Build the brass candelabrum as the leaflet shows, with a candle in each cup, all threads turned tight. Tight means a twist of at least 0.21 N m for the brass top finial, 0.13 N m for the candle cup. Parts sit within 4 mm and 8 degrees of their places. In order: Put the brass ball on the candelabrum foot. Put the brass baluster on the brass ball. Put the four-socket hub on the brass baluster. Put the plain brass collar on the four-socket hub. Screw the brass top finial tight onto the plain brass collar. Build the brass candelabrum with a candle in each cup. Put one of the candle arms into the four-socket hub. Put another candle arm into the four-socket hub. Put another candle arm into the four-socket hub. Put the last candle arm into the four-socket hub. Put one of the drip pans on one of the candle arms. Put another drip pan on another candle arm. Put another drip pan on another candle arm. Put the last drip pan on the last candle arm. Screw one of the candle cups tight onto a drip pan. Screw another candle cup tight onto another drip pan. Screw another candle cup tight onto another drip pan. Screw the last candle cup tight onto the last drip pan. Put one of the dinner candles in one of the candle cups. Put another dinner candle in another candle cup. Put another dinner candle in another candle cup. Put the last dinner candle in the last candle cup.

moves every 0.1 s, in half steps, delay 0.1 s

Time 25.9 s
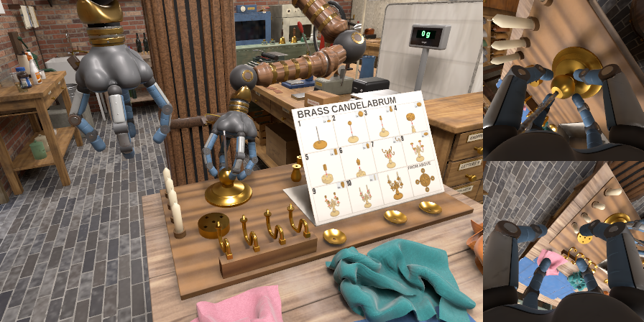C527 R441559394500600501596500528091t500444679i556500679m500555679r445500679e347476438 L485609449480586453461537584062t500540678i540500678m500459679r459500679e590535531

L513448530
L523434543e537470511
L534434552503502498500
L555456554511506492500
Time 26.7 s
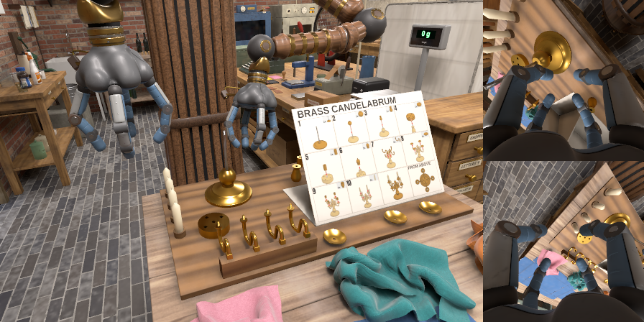C527 R441559394500600501596500528091t500444679i556500679m500555679r445500679e347477438 L505594467486593466469528591062t500541678i540500678m500459679r459500679e607519536

L597510510527510486500
L595512489525510487500e527426472
L592512475525510487500
L587512468524508488500
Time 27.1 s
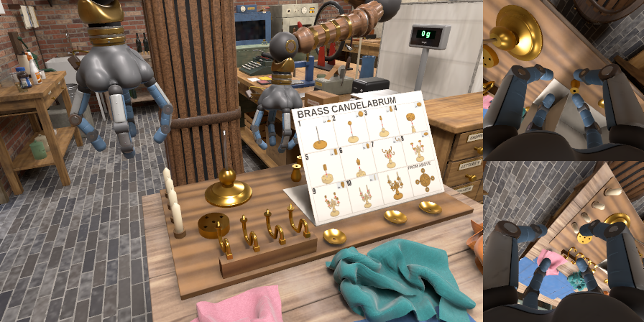C527 R442559394500600500596500528091t500444679i556500679m500555679r445500679e347477438 L526597469493599485479513597062t500541678i540500678m500459679r459500679e615503534

L581512470520508491500
L558508479514506492500
L537504486509504496500
L518502497
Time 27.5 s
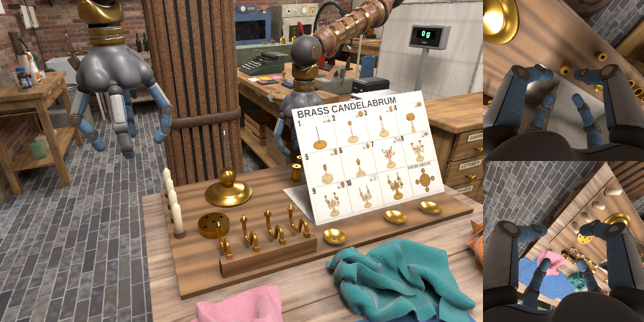C527 R442559394500600501596500528091t500444679i556500679m500555679r445500679e347477438 L541600463499600499485501599062t500541678i540500678m500459679r459500679e616494528

L506500501
hold
hold
hold
L493512507t500496500i496500500m500505500r505500500
